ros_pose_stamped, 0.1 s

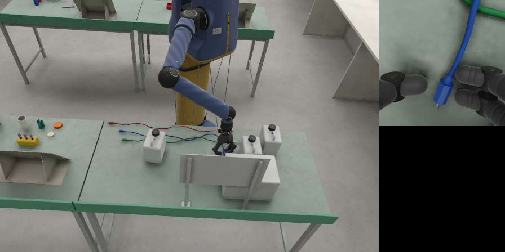R 723 -378 6, 14 -6 -99, 23 97 -2, 30, tips 0 -28 158, 15 24 160, -15 26 160. Base. Camera 1557 -1356 1577, -54 43 -73, 58 81 5
pose: {position: {x: 0.7235, y: -0.3778, z: 0.0060}, orientation: {x: 0.116, y: 0.990, z: -0.019, w: 0.074}}
gripper: {position: 0.0303}
thumb: {thumb_x: 0.0000, thumb_y: -0.0276, thumb_z: 0.1582}
index: {index_x: 0.0152, index_y: 0.0245, index_z: 0.1602}
middle: {middle_x: -0.0152, middle_y: 0.0261, middle_z: 0.1602}
base: {forward: 0.0000, left: 0.0000, turn_left: 0.000}

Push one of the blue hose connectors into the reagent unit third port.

pose: {position: {x: 0.7233, y: -0.3751, z: 0.0035}, orientation: {x: 0.163, y: 0.982, z: -0.029, w: 0.093}}
gripper: {position: 0.0316}
thumb: {thumb_x: 0.0000, thumb_y: -0.0276, thumb_z: 0.1583}
index: {index_x: 0.0152, index_y: 0.0275, index_z: 0.1622}
middle: {middle_x: -0.0152, middle_y: 0.0262, middle_z: 0.1603}
